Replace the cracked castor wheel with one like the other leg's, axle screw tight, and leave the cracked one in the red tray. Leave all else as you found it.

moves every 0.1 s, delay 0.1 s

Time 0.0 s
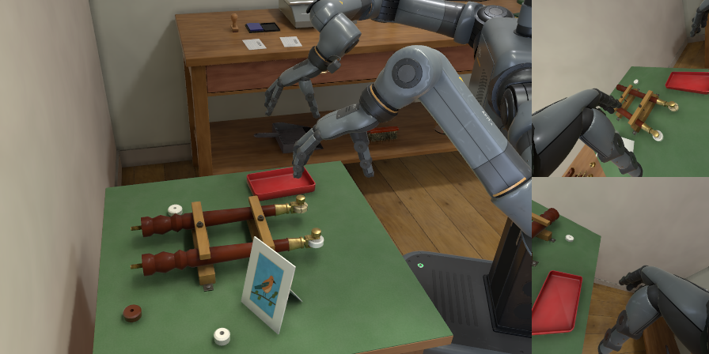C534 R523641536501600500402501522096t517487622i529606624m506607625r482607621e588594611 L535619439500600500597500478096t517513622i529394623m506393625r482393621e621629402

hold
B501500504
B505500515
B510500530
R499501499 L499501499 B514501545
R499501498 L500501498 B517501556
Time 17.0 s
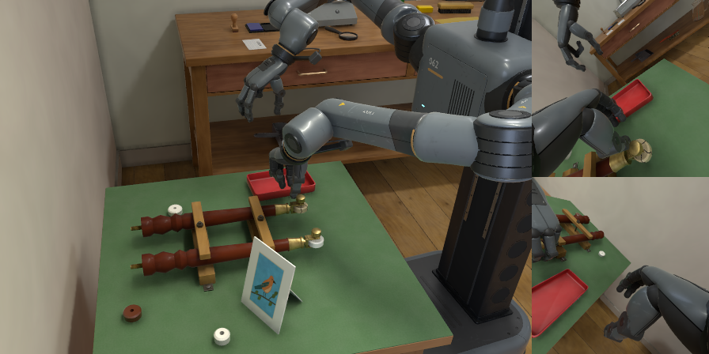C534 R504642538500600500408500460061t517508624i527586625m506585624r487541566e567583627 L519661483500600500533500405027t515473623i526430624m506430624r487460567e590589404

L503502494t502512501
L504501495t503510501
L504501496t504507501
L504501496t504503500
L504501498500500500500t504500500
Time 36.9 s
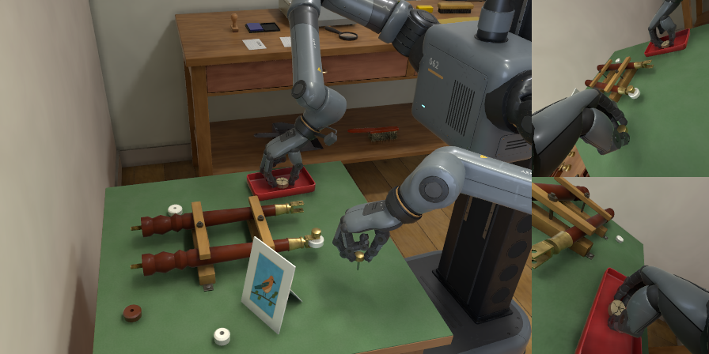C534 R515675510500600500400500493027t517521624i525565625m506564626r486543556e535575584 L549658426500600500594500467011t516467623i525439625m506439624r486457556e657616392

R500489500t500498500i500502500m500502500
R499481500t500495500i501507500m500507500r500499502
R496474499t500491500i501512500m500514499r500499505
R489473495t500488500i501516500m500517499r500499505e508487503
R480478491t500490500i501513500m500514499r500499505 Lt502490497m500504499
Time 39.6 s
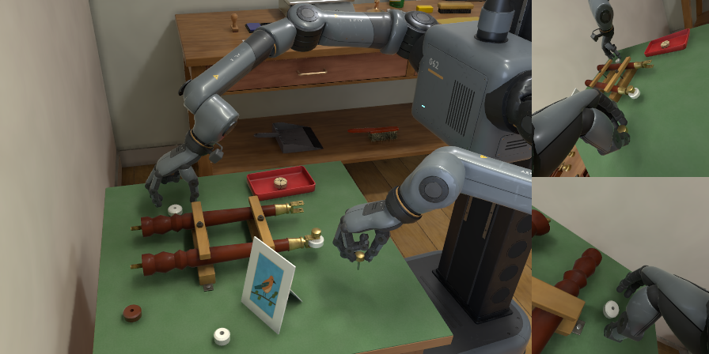C534 R454670483500600500400500494061t517508624i527585625m506586624r487540566e528594555 L549658426500600500594500467011t517468623i525440624m506440624r486457556e657616392

R498507500t500504500i500495500m500495500
R498511499m500495500
R498512499i500495500m500495500
R498511499t500504500i500495500m500495500
R498508499i500495500m500495500
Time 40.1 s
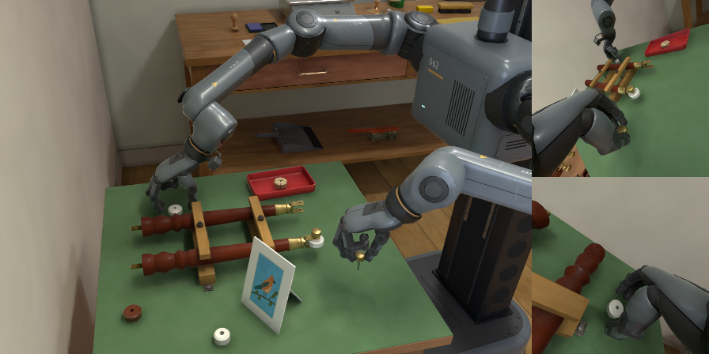C534 R453675483500600500400500494050t517512624i526579625m506579624r487540566e528597553 L549658426500600500594500467011t517468623i525440624m506440624r486457556e657616392

R499505500t500504500i500495500m500495500
R500501501500499500500t500504500i500495500m500495500
Rt499504500i500495500m500495500
R500500500t499505500i499495500m500495500
Rt500505500i499495500m500495500
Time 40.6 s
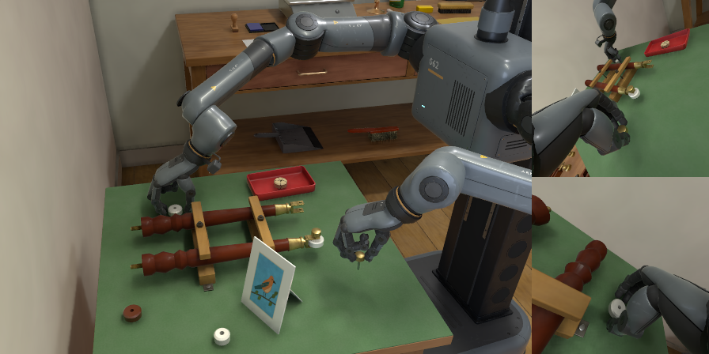C534 R453676483500600500400500493036t517518624i526571625m506571624r487540566e528598553 L549658426500600500594500467011t517468623i525440624m506440624r486457556e657616392

Rt500505500i499494500m500495500
R500500500500499500500t500506500i499494500m500495500
R500499500t500506500i499494500m500495500
R500496501t500503500i500499500m500499500
R501490500500501500500t501509498i500496499m500497499r500500499
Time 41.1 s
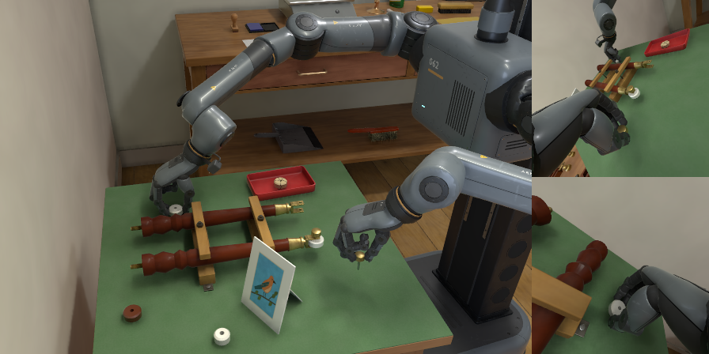C534 R453676483500600500400500492027t516522624i525565625m506565625r487540566e528598553 L549658426500600500594500467011t517468623i525440624m506440624r486457556e657616392

R503480500500502500500t502516496i499493497m500494497r500500497
R506471499500503500500t502520494i499490496m500491496
R511463499500505500500i499490497r500500497
R517460500500507500500t502520495i499489497m500490497r500500497
R523464500500510500500r500500497e506469504
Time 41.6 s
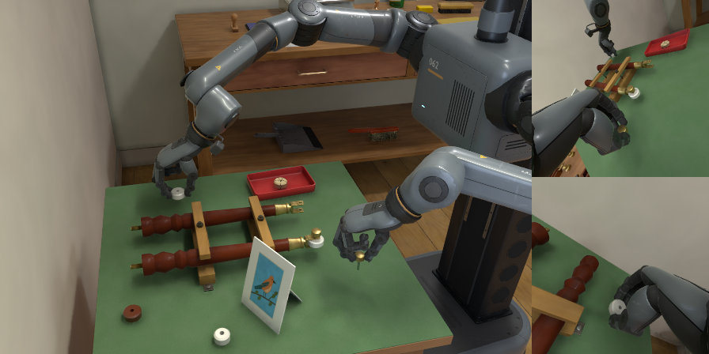C534 R457662483500600500400500499024t517524623i525565625m506565624r487541563e528590555 L549658426500600500594500467011t517468623i525440624m506440624r486457556e657616392

R530472499500512500500r500500497
R536483498500515500500
R541492498500517500500r500501497
R544498498500518499500
R545500498501518499500
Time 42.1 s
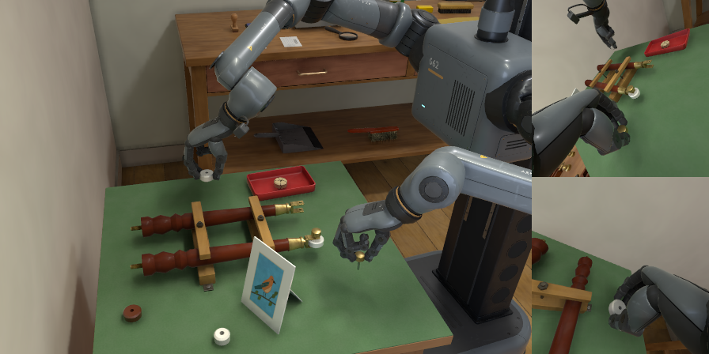C534 R478651482499600499404500528024t517524624i525564625m506565625r487541558e532575555 L549658426500600500594500467011t517468623i525440624m506440624r486457556e657616392

R546501498501518499500m500491496r500501499
R546501498500518499500
R546501498500519499500
R546502498501519500500
R546504498501518500500e506498482
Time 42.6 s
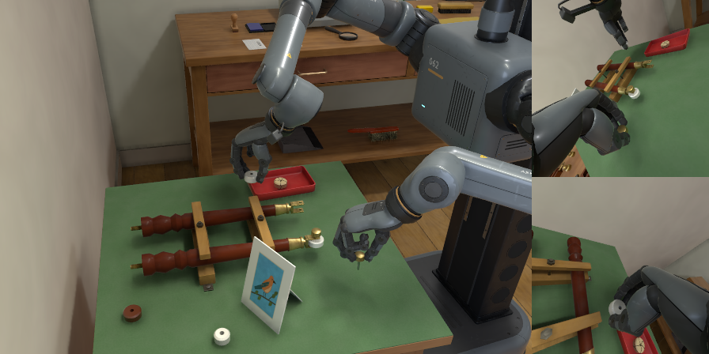C534 R500651481500600499417500556024t517524624i525564625m506565624r487542557e535572550 L549658426500600500594500467011t517468623i525440624m506440624r486457556e657616392

R546506498500518499500e506499482
R546509498500519499500
R546513498500519499500
R543517498500517499500
R539521498500516499500
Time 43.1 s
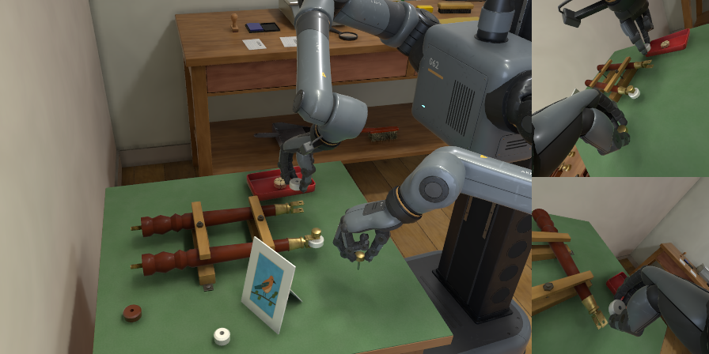C534 R525656479499600500441500581024t517524624i525564625m506565624r487542557e537573540 L549658426500600500594500467011t517468623i525440624m506440624r486457556e657616392

R528522498500513499500
R516521498500509500500
R504517498500506500500
R496511498500503499500
R493506498
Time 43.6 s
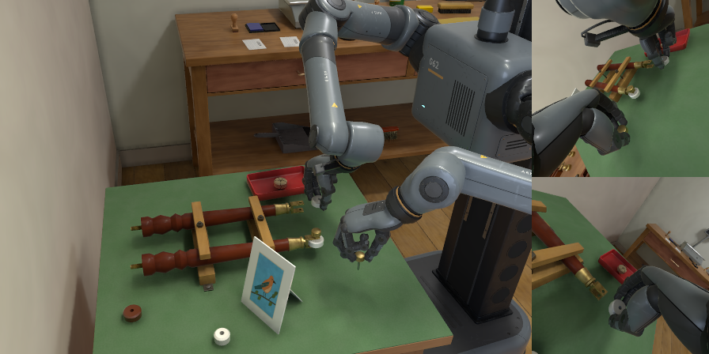C534 R535666478500600500458500591024t517524624i525564625m506565624r487542557e537580533 L549658425500600500594500467011t517468623i525440624m506440624r486457556e657616392

R493501498
R496500499
hold
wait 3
R499499500
R497499500
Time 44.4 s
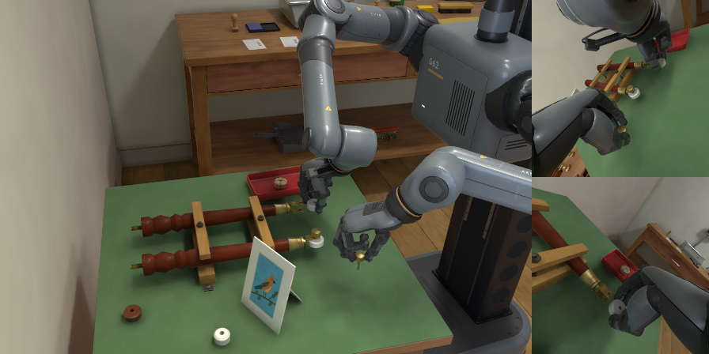C534 R532667478500600500458500591024t517524624i525564625m506565624r487542557e537582532 L549658426500600500594500467011t517468623i525440624m506440624r486457556e657616392

R495499499
R493500498
R490500498
R488500498
R489499498
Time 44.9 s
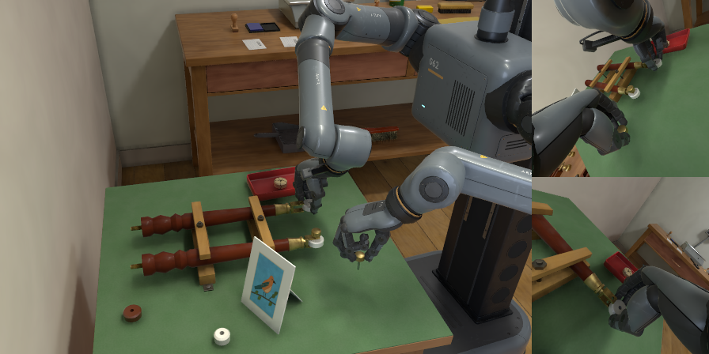C534 R529667477500600500458500591024t517524624i525564625m506565624r487542557e537582532 L549658426500600500594500467011t517468623i525440624m506440624r486457556e657616392

R491499498
R493499498
R496499499
R498499500
hold
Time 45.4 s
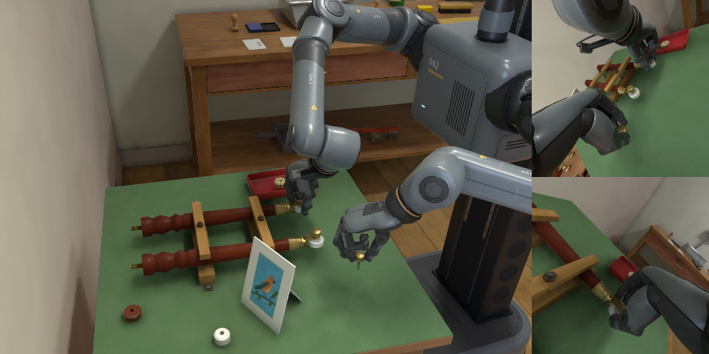C534 R524667476501600500458500591024t516524624i525564625m506565624r487542557e537583532 L549658426500600500594500467011t517468623i525440624m506440624r486457556e657616392

hold
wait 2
R501500500t501510498i500495499m500495498
Rt499500500i500499500m500499500
Rt500499500i500501500m500501500
R500499500t500499500i500502500m500502500
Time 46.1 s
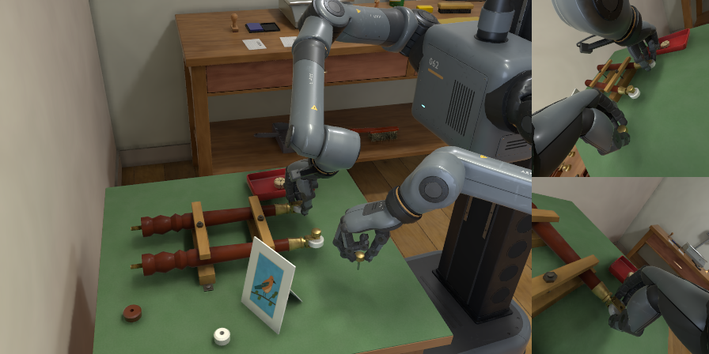C534 R524667476500600500458500591026t516523624i525565625m506565625r487542557e537583532 L549658426500600500594500467011t517468623i525440624m506440624r486457556e657616392

R500496500t501499500i500503500m500502500
R500491500t500498500i500503500m500503500 L500499501
R500484502500499500500t500493500i501509500m500509500r500499503 L498496505500499500500
R499480503500498500500t500493500i501511500m500511500r500498506 L495492510500498500500
R497479507500495500500t500496500r500498506 L491487518500497500500
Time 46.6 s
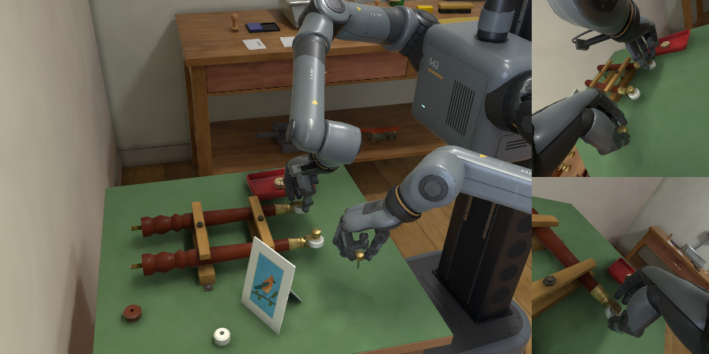C534 R524662476500600500457500590038t516517624i526572625m506573625r487542559e537579534 L548657427500600500595500468011t517468623i525440624m506440624r486457556e656615392

R496480513500492500500r500499506 L486482527500496500500
R494485518500488500500 L482482536500494500500
R493490521500485500500 L479485542500493500500e453520496
R492493523500484500500r500500501 L478490545500493501500t502486496i500508497m500505498e445532502
R491494524500483500500r500500501 L476495548500492501500t502484495i499509496m500506497e438531508
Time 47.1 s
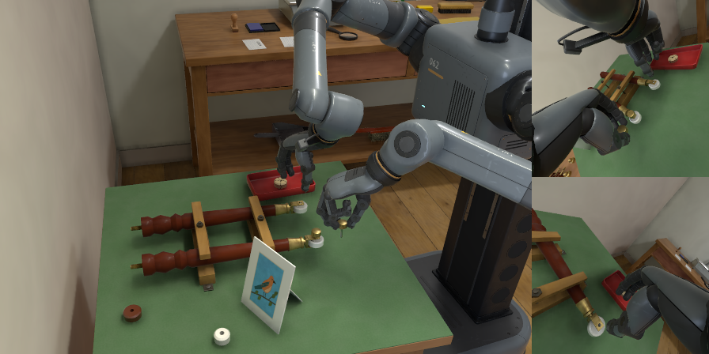C534 R522654483500600500442500581047t516515624i526579625m506579625r487540566e536572543 L541650442501600500597499477011t517468623i525440624m506440624r486457556e640617389

R491494525501482500500 L476499549500492500500t503482494i499510496m500507496
R492494525501482500500 L477502549500492500500
R492494525500483500500 L480505544500493501500t503481494i499511497m500508497
R492494524500483500500 L482507538500494501500i499511496
R492494524500482500500e507490537 L487509528500495500500
